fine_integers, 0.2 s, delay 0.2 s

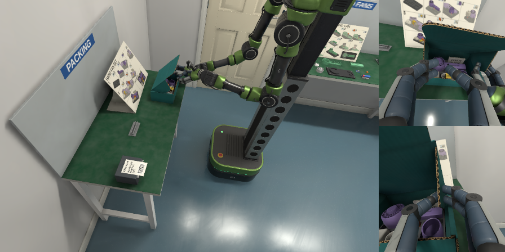R 645 -99 116, 100 2 -3, 2 -100 -6, 0, tips 0 -7 144, 12 8 146, -12 8 145. L 561 71 194, 88 -8 -47, -4 -99 9, 13, tips 0 15 146, 12 -14 146, -12 -14 146. Base. Camera 410 1179 1083, 3 -63 -78, -99 -14 8
64536,-9855,11577,-22187,487,-21416,0,0,-667,14448,1151,755,14578,-1152,798,14522,56052,7137,19397,26076,251,15670,1252,0,1541,14561,1152,-1415,14624,-1151,-1428,14609,0,0,0

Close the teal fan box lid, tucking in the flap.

64530,-9806,11515,-22174,411,-21461,17,0,1015,13493,1151,-1020,13608,-1151,-207,14122,57435,3076,27384,28302,-91,9819,1358,0,1604,14537,1151,-1422,14596,-1152,-1391,14563,-7,14,4
